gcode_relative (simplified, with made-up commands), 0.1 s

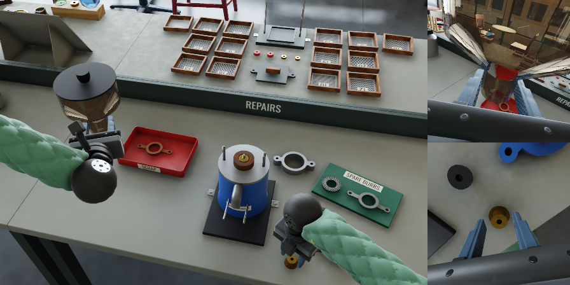R 646 -326 34, 0 0 -100, -44 -90 0, 42. L 669 179 371, 86 48 -16, 49 -87 0, 47. Base. Camera 103 -318 1016, 65 24 -72, 31 -95 -4

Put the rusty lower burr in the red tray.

T1 G91 G1 X3.1 Y4.2 Z22.1 A0.3 B0.0 C-2.8 S42.4
T2 G91 G1 X0.0 Y0.0 Z0.0 A0.0 B0.0 C0.0 S37.4
